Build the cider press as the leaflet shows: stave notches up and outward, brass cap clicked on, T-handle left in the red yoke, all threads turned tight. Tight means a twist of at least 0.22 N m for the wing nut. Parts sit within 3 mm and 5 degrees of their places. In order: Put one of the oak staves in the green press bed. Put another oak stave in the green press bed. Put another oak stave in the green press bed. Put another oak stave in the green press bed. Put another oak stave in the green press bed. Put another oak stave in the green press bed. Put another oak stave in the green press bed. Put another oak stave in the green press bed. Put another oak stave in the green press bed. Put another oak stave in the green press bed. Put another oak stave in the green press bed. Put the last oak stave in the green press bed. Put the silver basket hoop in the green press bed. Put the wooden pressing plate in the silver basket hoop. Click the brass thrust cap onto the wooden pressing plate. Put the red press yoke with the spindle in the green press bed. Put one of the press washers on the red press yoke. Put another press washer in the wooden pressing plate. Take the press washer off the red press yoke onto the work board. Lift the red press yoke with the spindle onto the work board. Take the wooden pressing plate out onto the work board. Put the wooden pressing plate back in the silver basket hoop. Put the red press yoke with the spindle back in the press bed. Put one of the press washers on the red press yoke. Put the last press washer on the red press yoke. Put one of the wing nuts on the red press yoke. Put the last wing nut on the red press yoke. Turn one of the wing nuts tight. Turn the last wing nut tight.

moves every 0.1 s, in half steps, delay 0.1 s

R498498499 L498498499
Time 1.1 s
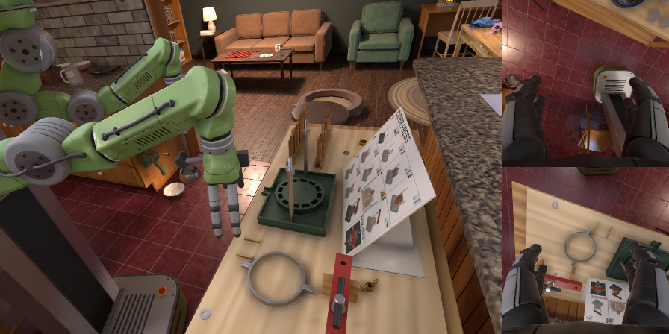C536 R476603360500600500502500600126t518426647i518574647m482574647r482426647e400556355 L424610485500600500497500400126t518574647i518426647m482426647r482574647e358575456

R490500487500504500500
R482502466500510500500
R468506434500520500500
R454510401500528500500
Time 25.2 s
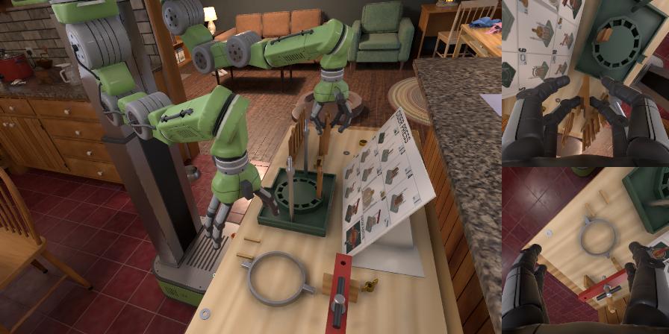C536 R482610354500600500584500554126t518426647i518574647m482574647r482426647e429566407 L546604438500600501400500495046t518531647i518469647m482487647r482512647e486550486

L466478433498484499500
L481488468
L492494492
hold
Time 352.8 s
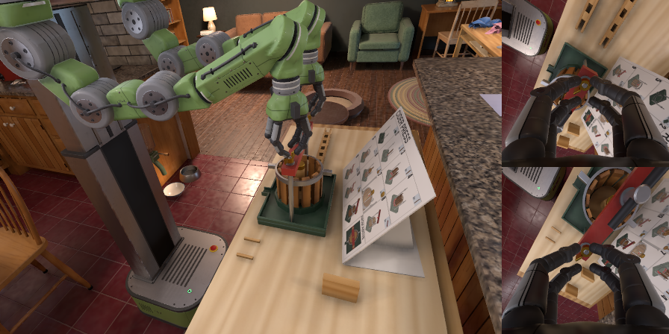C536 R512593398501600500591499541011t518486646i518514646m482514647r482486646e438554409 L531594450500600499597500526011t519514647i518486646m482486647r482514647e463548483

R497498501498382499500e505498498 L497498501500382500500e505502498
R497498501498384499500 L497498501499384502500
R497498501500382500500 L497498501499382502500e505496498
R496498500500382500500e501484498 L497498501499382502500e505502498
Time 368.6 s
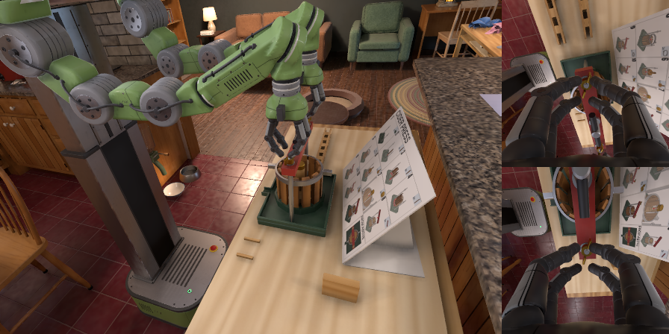C536 R512594398500600500596500471012t519486646i518514646m482512646r482486646e439558408 L531594450500600500589500455010t519514647i518487647m482486647r482513646e464553483

R496500500500382500500 L497498501500382500500
R496498500498382499500 L496498500499382502500
R496496500498382499500 L496498500499382502500
R497498501500382500500e500486500 L497498503500382500500e503486499
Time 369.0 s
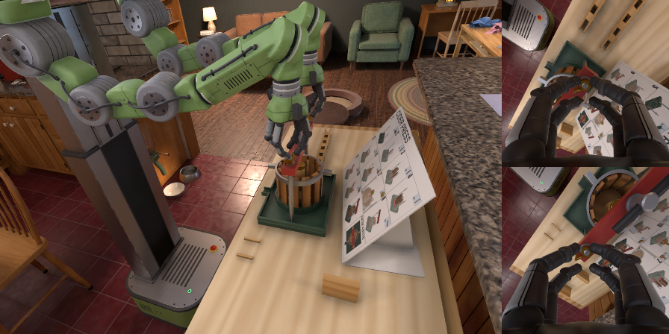C536 R512594398500600500586500551012t519486646i518514646m482514646r482486646e438555409 L531595450500600500594500535011t519514647i518486647m482486647r482514647e463548483

R497498501500382500500e505492498 L497498501500384500500e503498499
R498498499500382500500e503498499 L497500501500382500500e505502498
R497498501500382500500e506498496 L498498499500382500500e505498498
R496498500500382500500e505500498 L497498501500382500500e505498498
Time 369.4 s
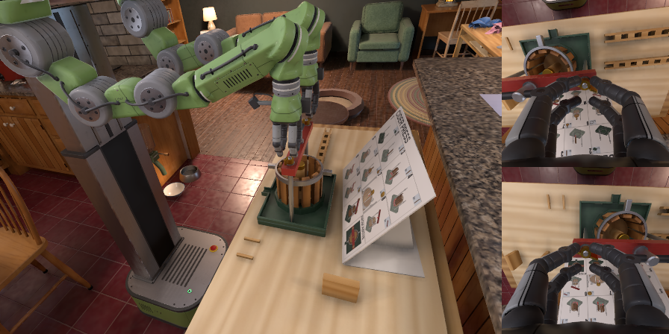C536 R512594398500600500519500598012t519486646i518514646m482514646r482486646e438553409 L531594451500600500536500593011t519514647i518486647m482486647r482514647e462546483

R496498500500382500500e502500501 L496498500499382502500e505498498
R496498500501382498500 L496498500499382502500
R496500500501390498500 L497500501500390500500
R496518500498434499500 L497516501500434500500
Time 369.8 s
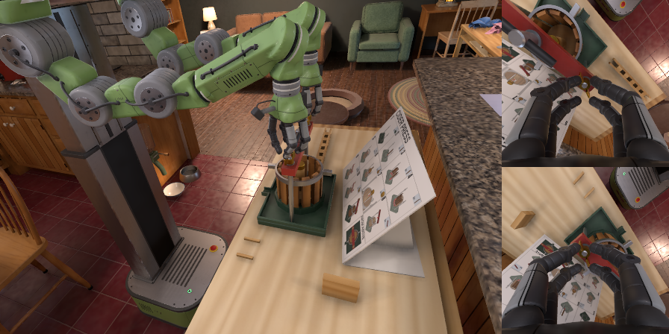C536 R512594398500600501440500580012t519486646i518514646m482514646r482486646e438553409 L531595450499600500456500590011t519514647i518486647m482486647r482514647e462545483

R497532501498490499500 L497532501498488499500
R497528501500550500500 L497528501499550497500
R498510499500594500500 L497512501501594498500
R497500501500616500500 L496500500501616498500
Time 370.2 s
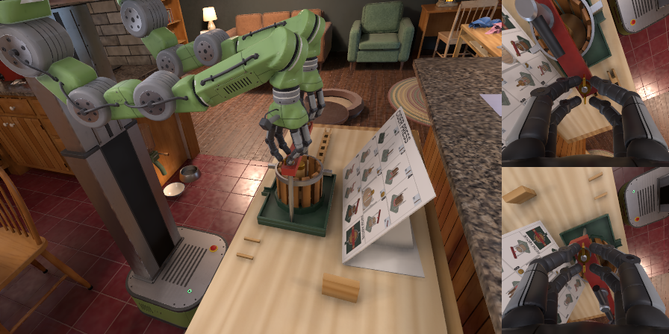C536 R512599398500600500429500571012t519486646i518514646m482514646r482486646e437555409 L531599451500600500442500582011t519514647i518486647m482486647r482514647e462547484

R496498500500620500500 L496498500500620500500
R495498502500620500500t499502500 L496498500500620500500
R496498500500618500500 L497498503500620500500r500499500
R497498501500618500500m500499500 L497500503501620498500
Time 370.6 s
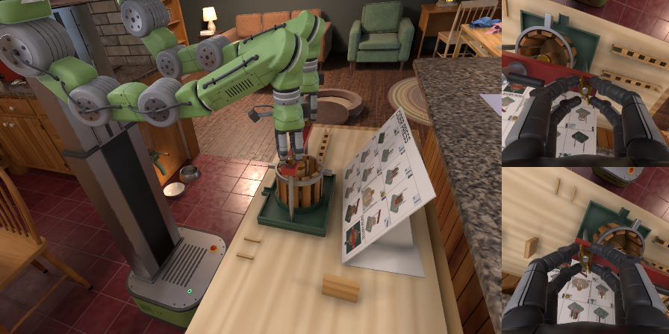C536 R512599398500600500504500600013t519485647i518514646m482515646r482486646e438559409 L531599450500600500521500598013t519514647i518484647m482486647r482515647e462551483

R496498500500618500500 L497498501501618498500i500503499
R496498500500620500500m500498500 L496498500501618498500
R496500500501620498500e507506499 L497498501500620500500e513530495
R498498499501618498500 L497498501500620500500i500503499
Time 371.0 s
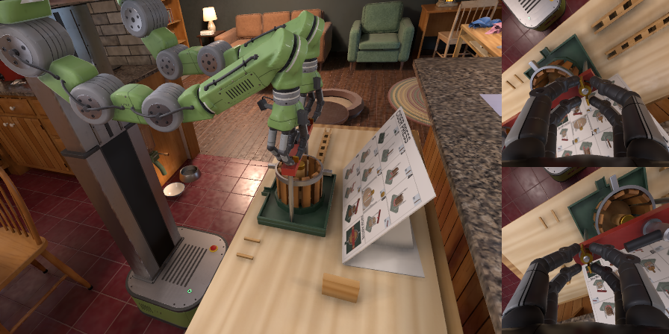C536 R512599398500600500577500564012t518486647i518514646m482516647r482486646e439563409 L531599450500600500587500549012t519514647i518485647m482486647r482515647e463555483

R496498500500618500500m500497499e505502498 L497498501501618498500i500503499e508510497
R496496498502620501500t501500500m500496499 L497498501501618498500
R494498499500620500500 L496498500501618498500i500503499r500499499e503496499
R494500499500620500500 L496498500500620500500
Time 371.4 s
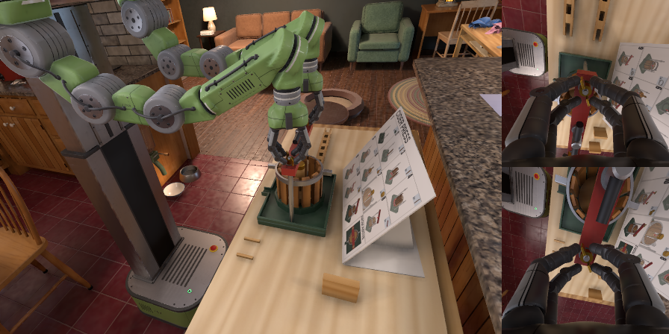C536 R512599398500600500599500485011t518486647i518514646m482516647r482486646e440564408 L531600450500600500595500468012t519514647i518485647m482486647r482515647e464559483

R496494500500610500500m500496499 L496494500500610500500i500503499
R496478500m500496499 L497478501500564500500
R495464502500504500500 L496464500501506498500r500498499
R493468501501444498500 L496468500500444500500r500497499
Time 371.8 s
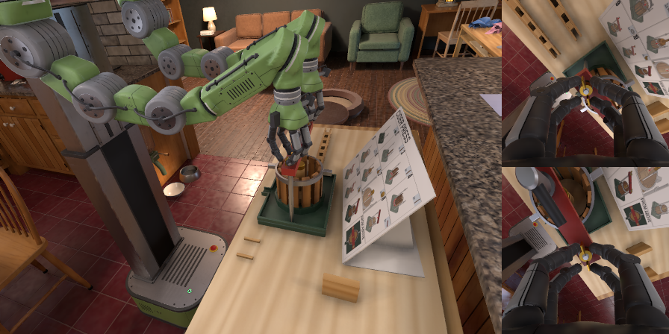C536 R512598398500600500566500425012t519486647i518514646m482515647r482486646e440564408 L531599451499600500552500415011t519514647i518487646m482486647r482515647e465559482

R493484501501406498500m500498499e501488498 L493486501500404500500i500500501r500499500e497460503
R496496500500386500500m500501500 L497496503500386500500i500498501
R498498499498382499500m500502500 L498498499500382500500r500501501
R497500501500382500500 L498502499500382500500
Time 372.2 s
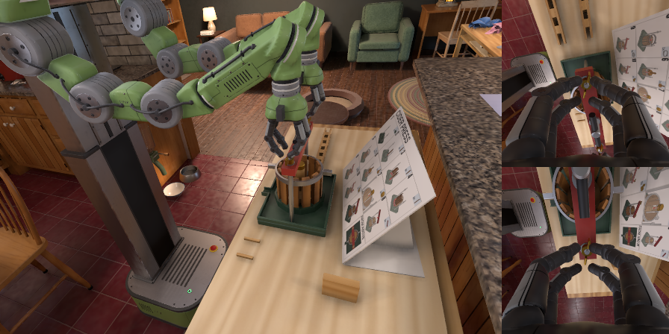C536 R512594398501600500596500471012t519486647i518514646m482512646r482486646e440559408 L531594450500600500589500455010t519514647i518487647m482486647r482513646e463552483

R497498501500382500500 L498498499500384500500
R496498500500382500500e500490500 L497498501500384500500e500484500
R496498500498382499500 L497498503498382499500
R497496501498384499500e502496501 L495498502500382500500e503494499
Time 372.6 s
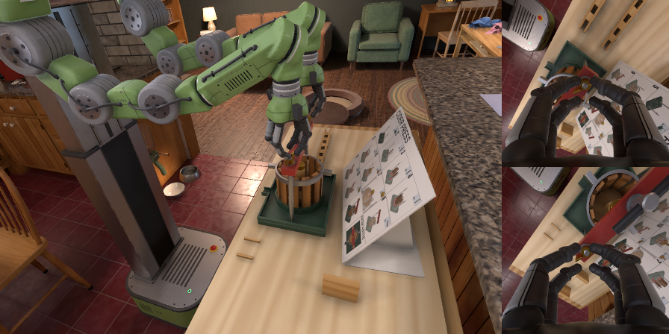C536 R512595398500600500586500552012t519486647i518514646m482513646r482486646e439557408 L531595450500600500594500535011t519514647i518486647m482486647r482514647e462547483

R497498501500382500500e503498499 L496498500499382502500e505498498
R496500500500382500500e506500496 L498498499499382502500e508500497
R496498498500382500500e501500498 L500498500500382500500e505498498
R497498501500382500500e503500499 L497498501500382500500e503498499
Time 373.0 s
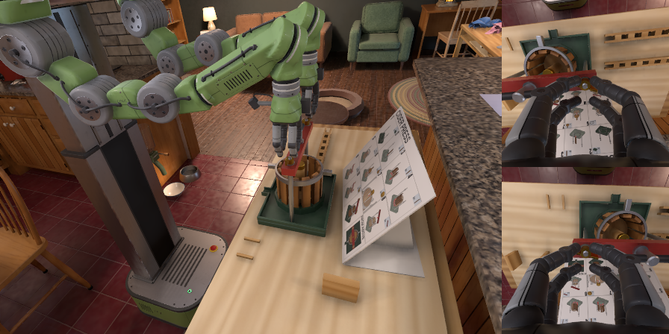C536 R512594398500600500520499598012t519486647i518514646m482513646r482486646e439556408 L531595450500600500537500593011t519514647i518486647m482486647r482514647e462547483

R497498501500382500500e506498496 L496498500500382500500e503498499
R496498500498382499500e506498496 L496498500500382500500e504500500
R496500500498390499500 L497502501500390500500
R496516500498434499500 L497518501498434499500
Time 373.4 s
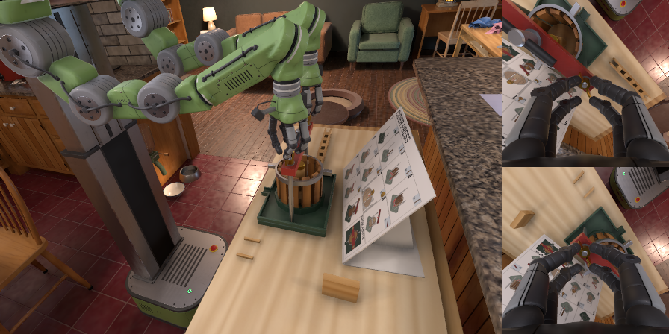C536 R512594398500600501441500580012t519486647i518514646m482513646r482486646e439556408 L531595450500600500456500590011t519514647i518486647m482486647r482514647e462546483

R497532503500482500500e500506500 L497532501498480499500e502524501
R497528503 L496528500500504500500
R497510501 L497510501
hold
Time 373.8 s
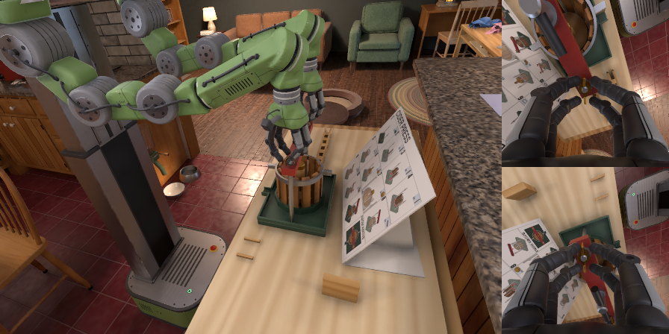C536 R512599399500600500421500562012t519486647i518514646m482513646r482486646e438557409 L531599450500600500433500574011t519514647i518486647m482486647r482514647e462549484

hold
R496498500500518500500t500503500i500498500m500498500r500502500 L496498500500516500500t500497500i500503500m500503500r500496500
R496498500500538500500t500505500i500496500m500496500r500504500 L496498500500536500500t500495500i500505500m500505500r500494500
R498498499500570500500t500501499r500504500 L497498501500568500500t500495500i500506500m500505500r500494500
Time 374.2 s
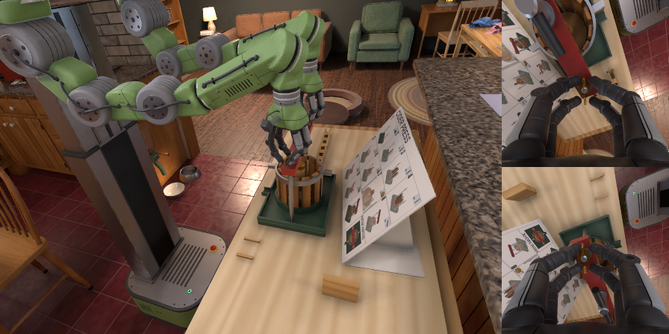C536 R512599398500600500424500565011t519486647i518513646m482513646r482487646e438558409 L531600451500600500436500577010t519513647i518487647m482487647r482514647e462550484

R497498501500598500500t500500499i500496500m500496500r500505500 L497500501500596500500t500495500i500501499m500505500r500499499
R496498500500614500500i500496500m500496500r500505500 L497498501500612500500t500495500m500505500r500500499
R495498502500616500500i500496500m500499500r500505500e503506499 L496498500500614500500t500498499i500508497m500505498r500493497
R496498500500616500500i500496500m500500499r500504500 L496498500499616497500t500491494i500521491m500516491r500480491
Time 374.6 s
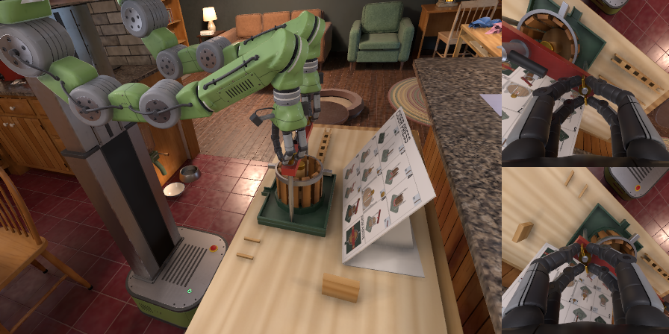C536 R512599398500600500476500597006t519486647i518509646m482511647r482492647e438560409 L531600450500600500491500600003t519506647i518487647m482492647r482511647e463552483

R496498500500616500500t500506498i500493497m500490496r500507497e504498500 L496498500499616497500t500483489i500534482m500528482r500467482
R496498500500616500500t500517492i500480488m500473486r500520488e501494498 L497498503501616498500t500476484i500538475m500535474r500462474
R496498500500616500500t500525487i500469478m500461476r500531478 L497496503501614498500i500536476r500463475
R496496498500616500500t500525486i500467476m500460473r500533476e503496499 L495496502501616498500t500477485
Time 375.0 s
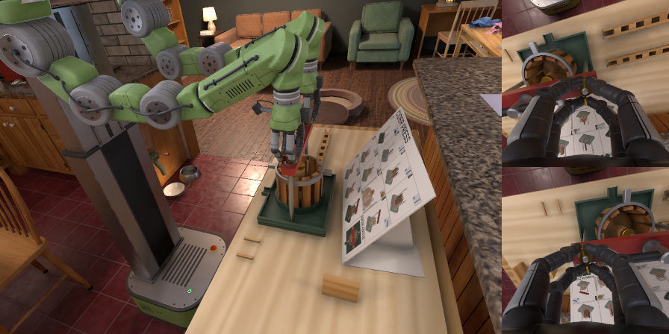C536 R512600399500600500554500584000t519489646i518505645m482511647r482495646e438560409 L531600450500600499566500575000t519505645i518491646m482494646r482508646e463557483

R495496498500614500500 L495496502501614498500m500534475
R495496498501602498500e502496496 L495494502501600498500t500478486m500534476e507498499
R495496498501590498500m500462474 L495494502500586500500
R493496497500582500500 L497494503501580498500
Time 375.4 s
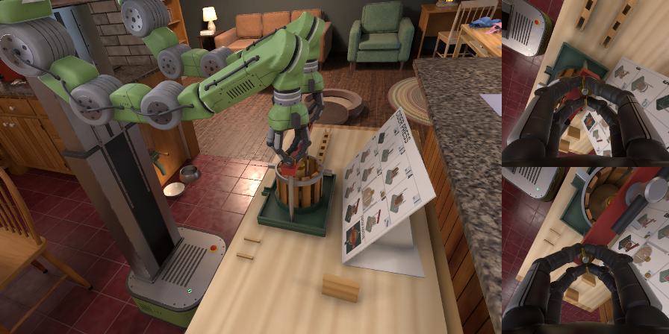C536 R512600399500600500597500523000t519490646i518504645m482510646r482496645e438561409 L531600450500600499600500508000t519504644i518491646m482495645r482508646e464559483

R493496497500576500500 L497494503501576498500i500538475m500532477r500461474e505502498
R493496497498560499500r500530479 L496494505501560498500
R494496499500480500500t500525485i500470478r500528479 L496496500500480500500t500481488i500540474m500531478r500460473e506502496
hold
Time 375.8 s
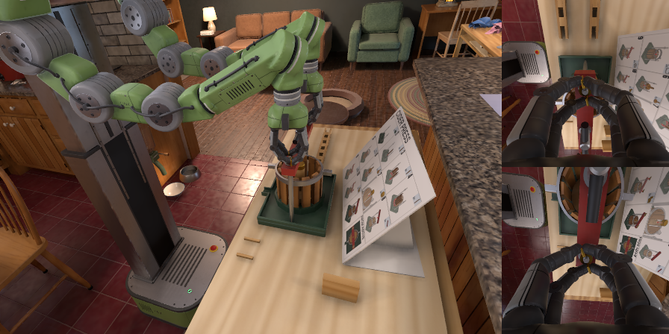C536 R512600399501600500596499474000t518489646i518502644m482513647r482499644e439562409 L531600450500600500592500460000t519502644i518489647m482497645r482511647e464559483

Rt501524486m500458472r500529479
R494496499t500522487i500466476m500461473r500533477 Lt499477486i500536476m500534476r500464475
hold
R494496499500510500500
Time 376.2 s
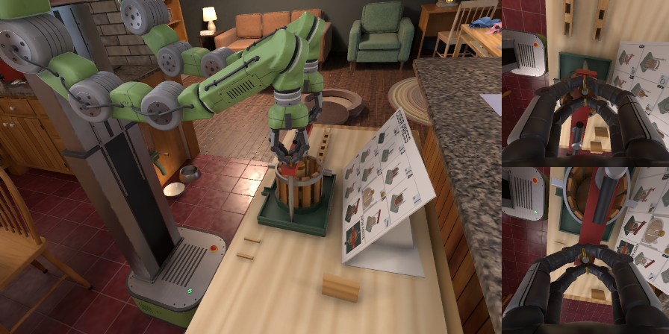C536 R512600399500600500600500491000t519491645i518505645m482509646r482496645e439561409 L531600450500600500597500477000t518505645i518492646m482494646r482507646e464560482

R493496497500534500500
R492494494500546500500i500467476m500462474r500532477e503494497 Le505500498
R492494494500534500500i500469477r500530478
Rt501526486i500471479m500459473r500528480
